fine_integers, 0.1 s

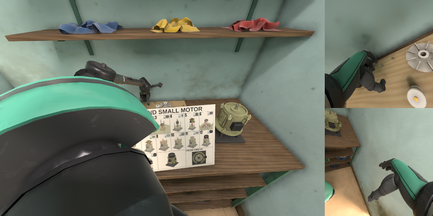R 259 -376 481, 0 0 -100, 99 14 0, 96, tips 15 -12 123, 21 106 124, 4 106 125, -13 107 122, -28 104 102. L 353 745 48, -3 -9 -100, -35 -93 9, 38, tips 15 -10 116, 15 -84 116, 6 -43 74, -10 -40 66, -22 -39 60. Base. Head 57 39. Camera 50 72 586, 42 65 -63, 84 -55 -1
25901,-37602,48103,20639,23666,61,9600,1494,-1205,12306,2111,10566,12423,395,10633,12532,-1255,10669,12162,-2816,10436,10223,35287,74505,4818,29998,-5417,-248,3834,1535,-1030,11573,1526,-8384,11640,633,-4343,7401,-1021,-3998,6635,-2162,-3939,5982,0,0,0,9928,6810

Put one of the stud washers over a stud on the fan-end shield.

25916,-37605,48097,20638,23667,61,9600,1492,-1200,12307,2112,10562,12425,393,10631,12533,-1256,10666,12164,-2816,10434,10224,35387,74838,3486,30178,-5316,-140,3915,1536,-939,11572,1529,-8447,11622,634,-4359,7402,-1026,-3984,6672,-2137,-3946,6007,2,-2,0,9915,6810
